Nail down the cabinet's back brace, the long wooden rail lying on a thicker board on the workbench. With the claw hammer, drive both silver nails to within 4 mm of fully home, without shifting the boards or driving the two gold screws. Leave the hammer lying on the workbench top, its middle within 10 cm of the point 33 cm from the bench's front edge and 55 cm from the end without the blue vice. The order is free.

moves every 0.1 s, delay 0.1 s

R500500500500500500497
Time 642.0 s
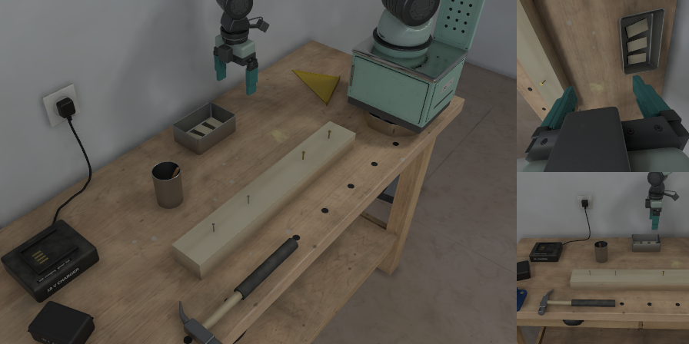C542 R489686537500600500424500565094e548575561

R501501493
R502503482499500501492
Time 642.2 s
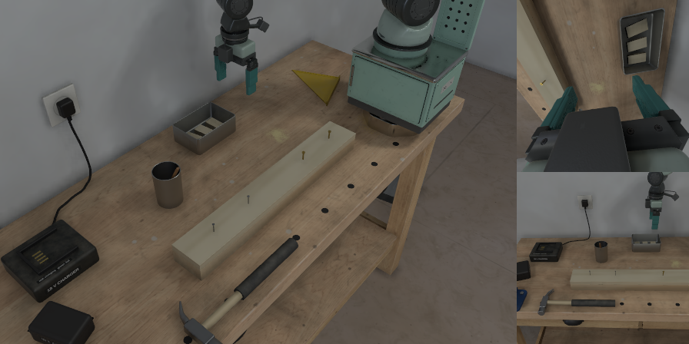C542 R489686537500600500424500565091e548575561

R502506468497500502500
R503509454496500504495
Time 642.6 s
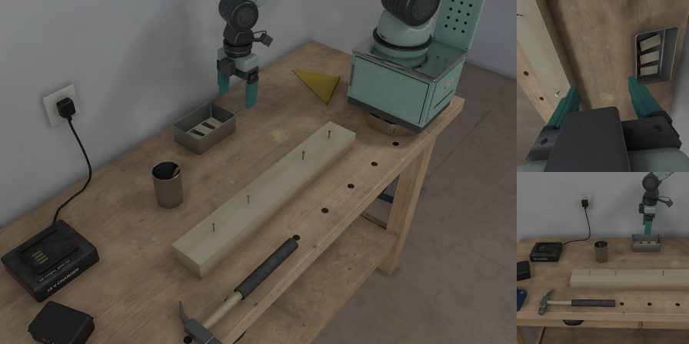C542 R491689521496600496424500565080e548577556

R504510445495500504500
R505510445495500504494
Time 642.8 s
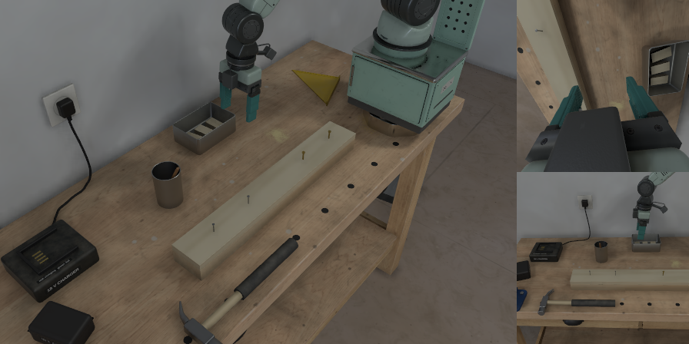C542 R492691510493600493424500565074e548580550

R505510444495500504500
R505510445495500504495
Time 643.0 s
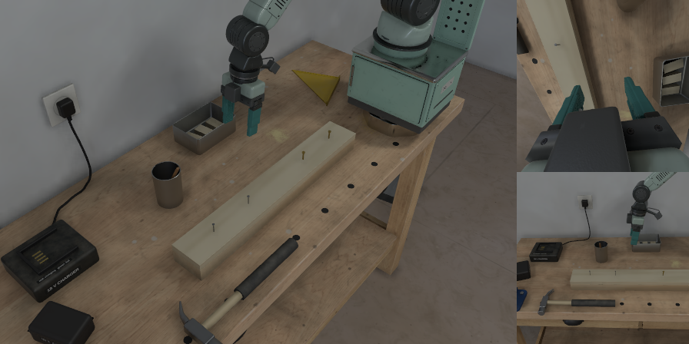C542 R493693498491599489424500565068e548583545

R504511445495500504500
R504511445496500504494
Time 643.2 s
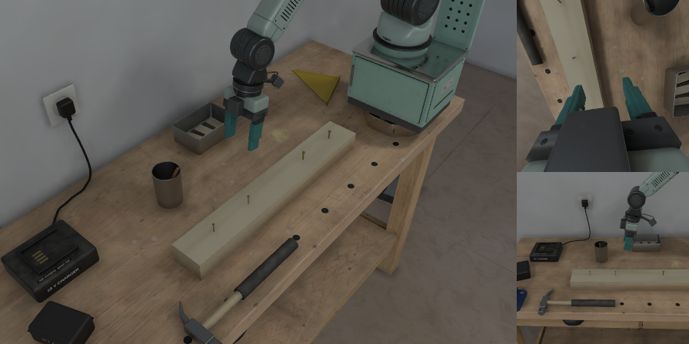C542 R494695486488598486424500565063e549586539

R504511447496500504500
R504513447495500504496
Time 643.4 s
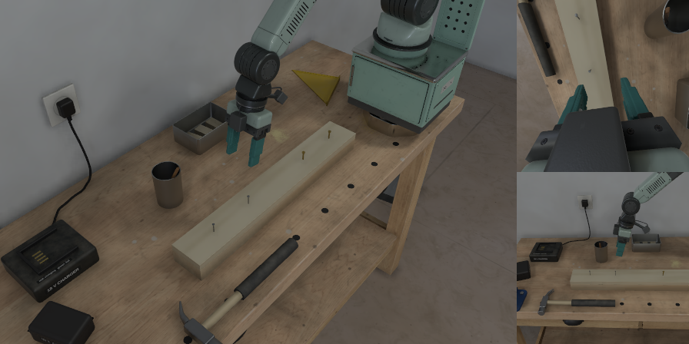C542 R495698474485598483424500565057e550590532

R504516447495500504500
R504517449496500503500
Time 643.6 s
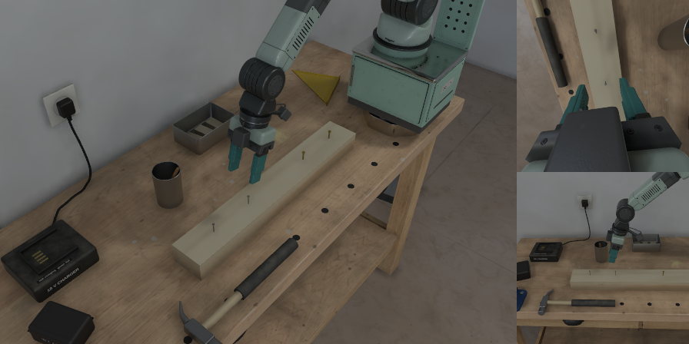C542 R496701463483596480424500565053e551596526

R504519449496500503500
R504522450496500504500
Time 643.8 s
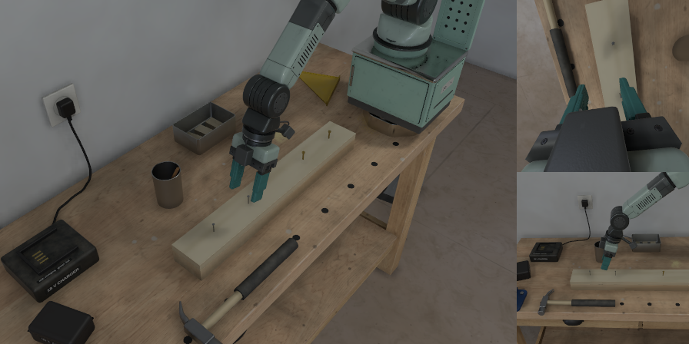C542 R497704452481596477424500565053e552602520

R504525451495500504500
R504526452495500504500
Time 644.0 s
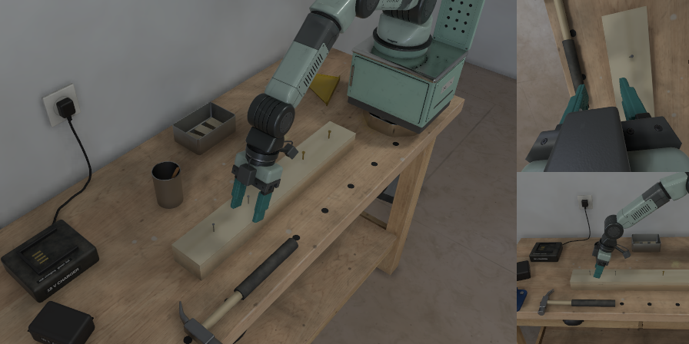C542 R499709441478594475424500565053e554611514

R503527453496500504500
R503527455496500504500
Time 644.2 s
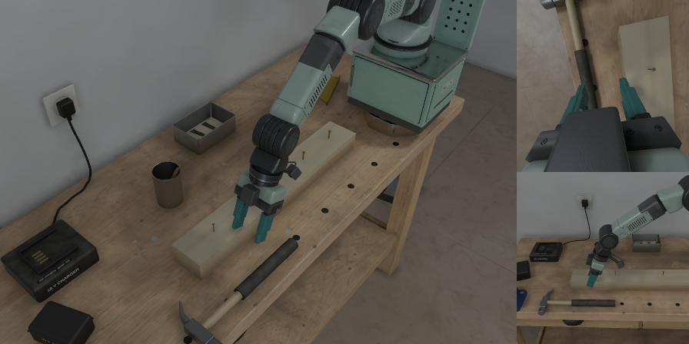C542 R500715431476593472424500565053e555621508

R502522465
R502515477498500502500
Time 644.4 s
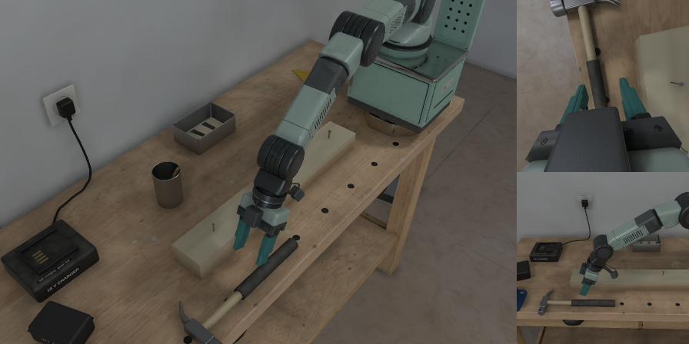C542 R501721422474591469424500565053e557634504

R500508488
hold
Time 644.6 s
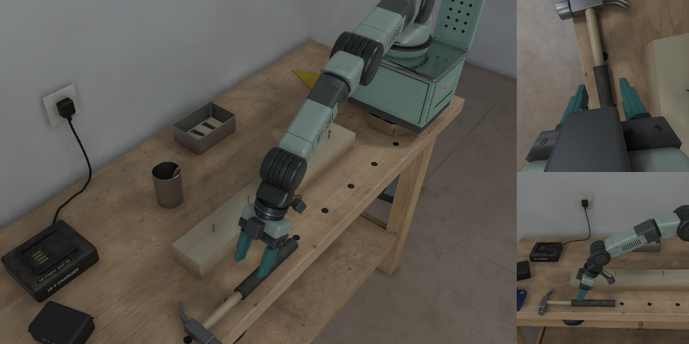C542 R501723418473591468424500565053e558646503

R499501499
hold
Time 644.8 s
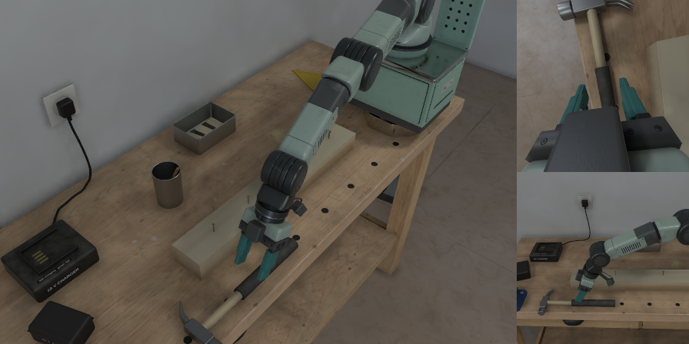C542 R501724417472591468424500565053e558649503

hold
R499502499499499500500
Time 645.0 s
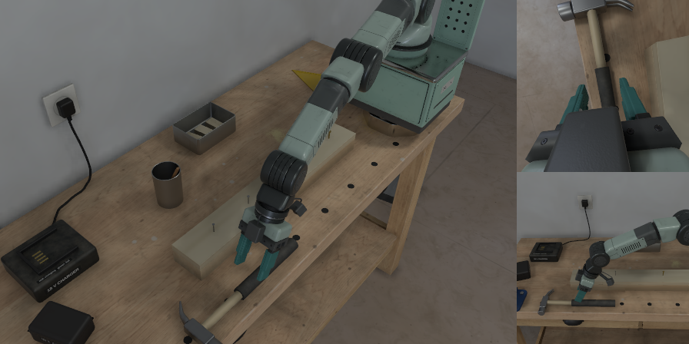C542 R501724417472591468424500565053e558650503

R497513497497499503500
R495525495494500505500
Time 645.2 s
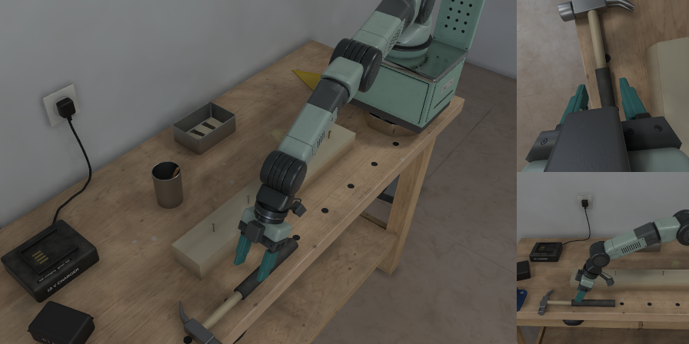C542 R500724416472590467424500565053e558650503

R495529494494500505500
R495524494495500504500
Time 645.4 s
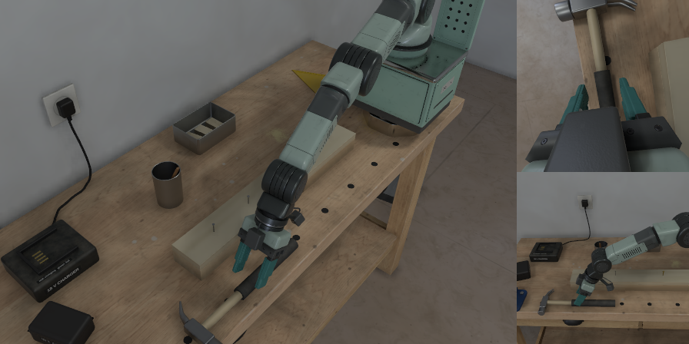C542 R499731415469587463424500565053e558652503

R496518496497500503500e501542508
R498510499e502542510
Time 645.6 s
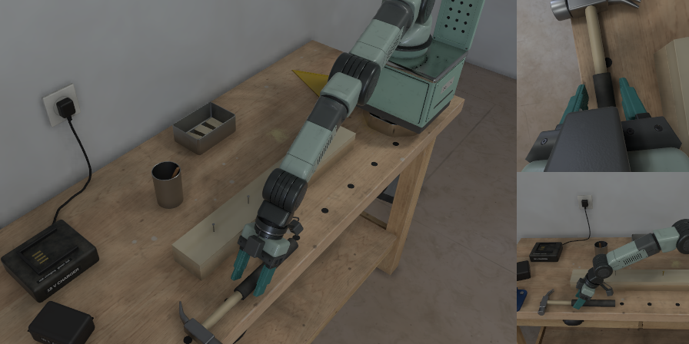C542 R498736414466585460424500565053e559659504

R500504500e501526507
R500501500
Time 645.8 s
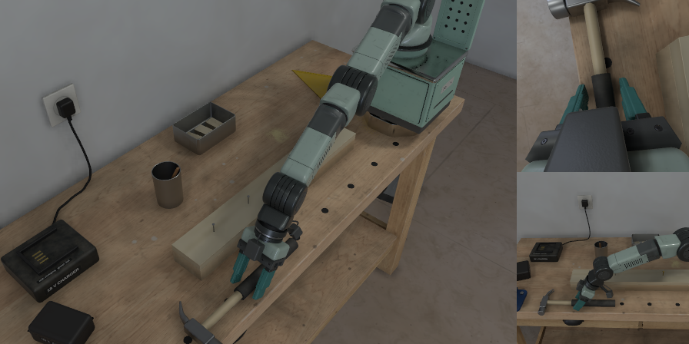C542 R498737414466585460424500565053e559669506

hold
R499500500500500500460
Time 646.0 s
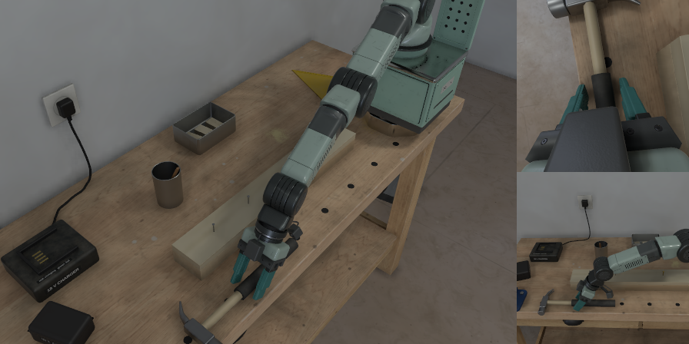C542 R498737414466585460424500565053e559670507

R500501500500500500460
R500500500500500500460e500494498
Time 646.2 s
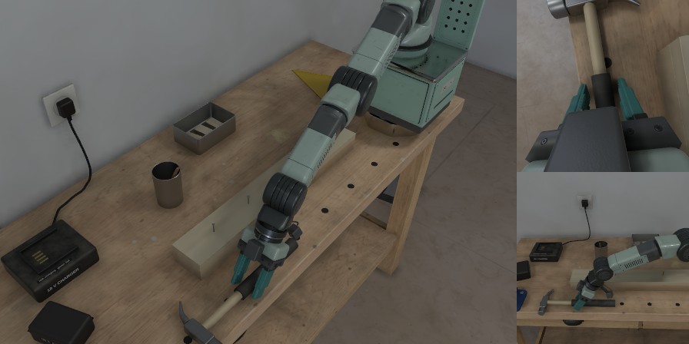C542 R498737414466585460424500565041e559669506

R500500499500500500466e500494498
hold
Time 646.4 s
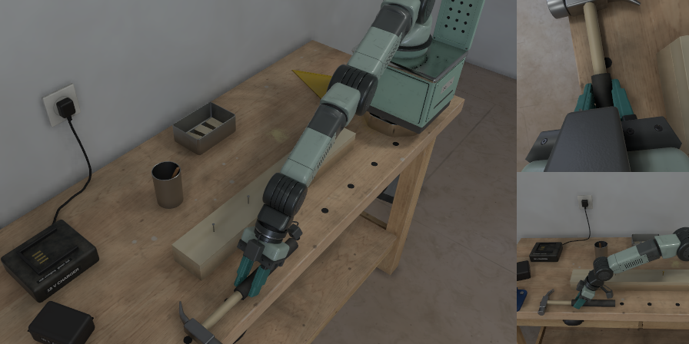C542 R498737414466585460424500565030e559668506

hold
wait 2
R501490500502501502500e502471491
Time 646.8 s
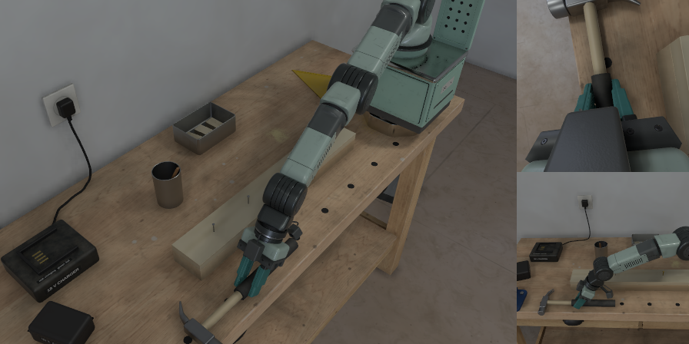C542 R498737414466585460424500565030e559667506

R502480502504501505500e507447485
R504468508506502509500e517434482
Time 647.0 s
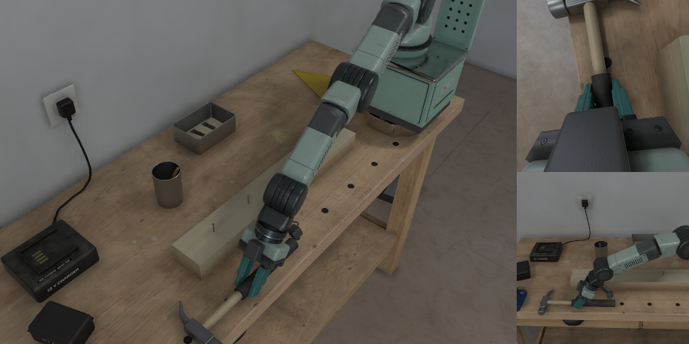C542 R498737414465585461424498565030e559663504

R506462517508503511500e528434482
R508460522510503513500
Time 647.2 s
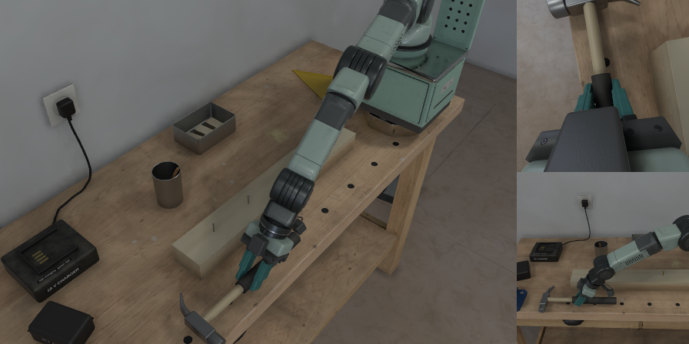C542 R499733415461585464425493565030e562650501

R507461525510503514500
R508465527511503514500
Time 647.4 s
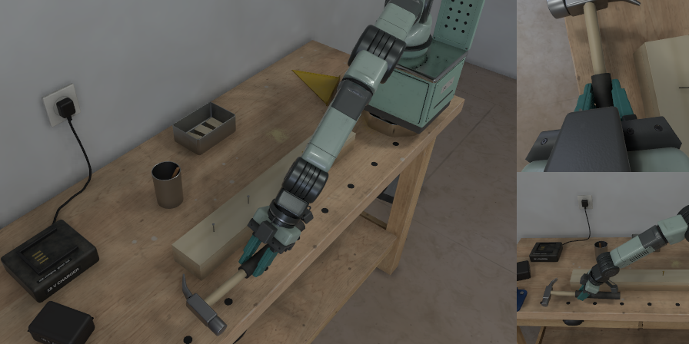C542 R501723421451583472428480566030e570638497

R508467529511504514500
R509469530511504515500
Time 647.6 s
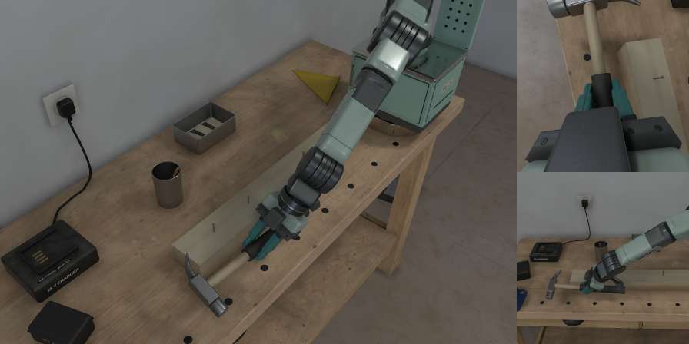C542 R502716427442579480432468566030e579630495

R509470530511504515500
R510471530511504514500
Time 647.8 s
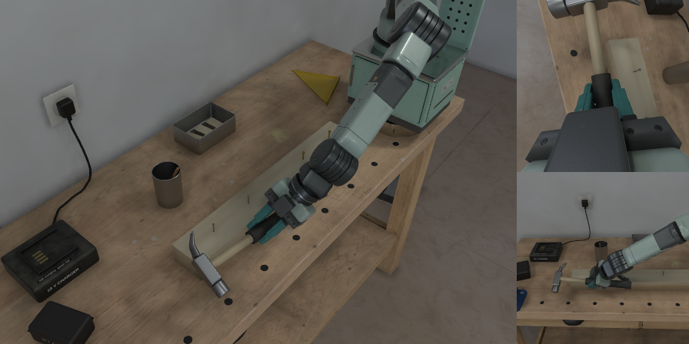C542 R504710433434574488438455565030e589625494

R510472532512504515500
R510475533512504515500
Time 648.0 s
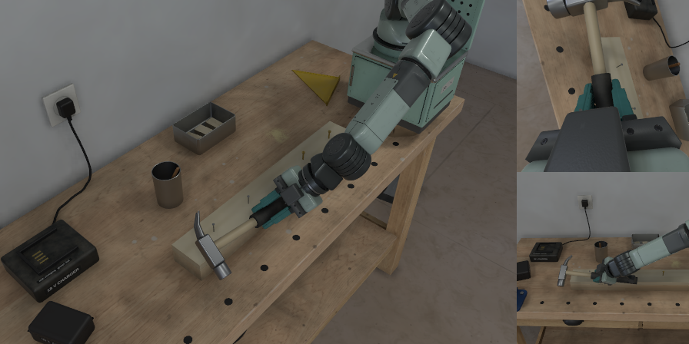C542 R506705440426568495445444563030e598623493

R511477534512504515500
R512478534511504515500
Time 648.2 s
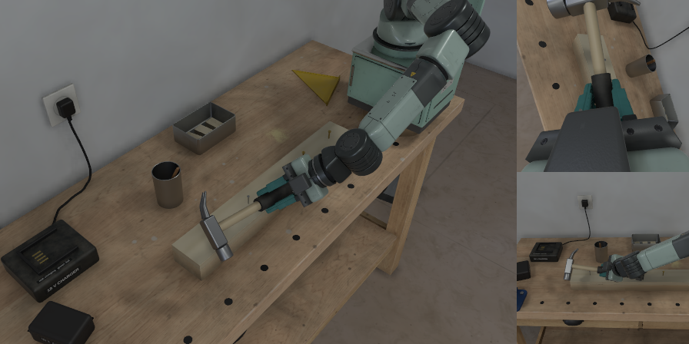C542 R508699447420559503454434559030e607623493

R512479535511504515500
R512480535512504515500
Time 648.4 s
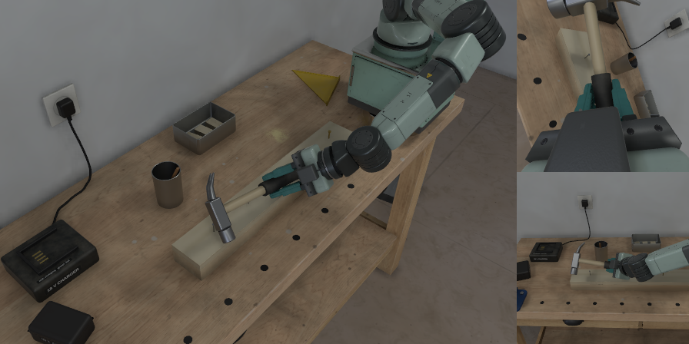C542 R511695454414550510463425554030e616625493

R512480536512504515500
R513479535512504515500
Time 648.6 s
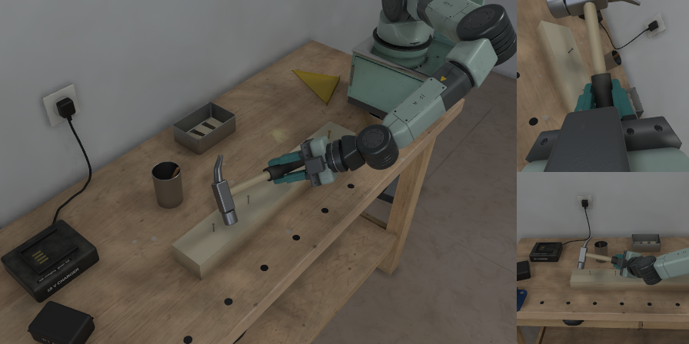C542 R513691462410540516472417549030e624628494

R513479535511504515500
R513479535511504515500
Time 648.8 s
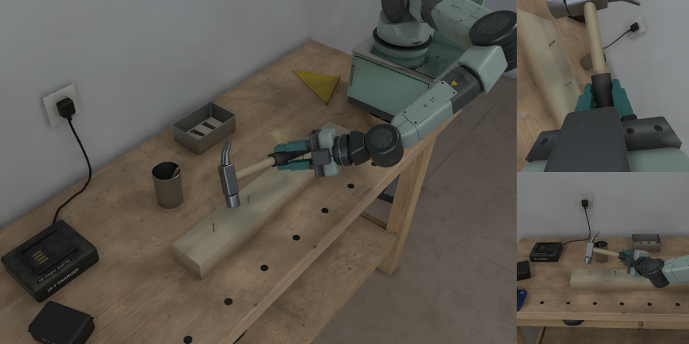C542 R516687470406528521483411542030e632632495

R513479535512504515500
R514480534511504514500
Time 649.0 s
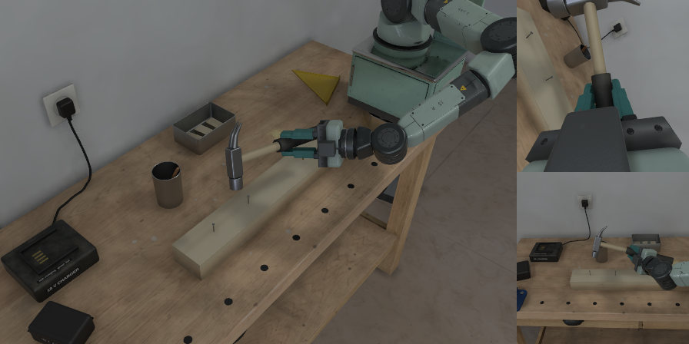C542 R518683477405516525493407535030e638636497

R514481533511504514500
R510485525508503511500
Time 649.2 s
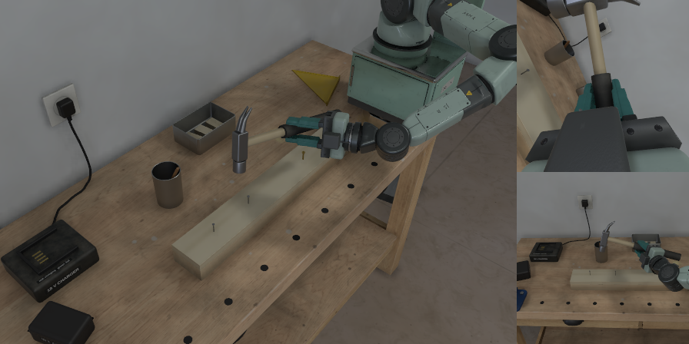C542 R521679485404504529504404527030e644641499

R507489517506502508500
R504494508503501504500
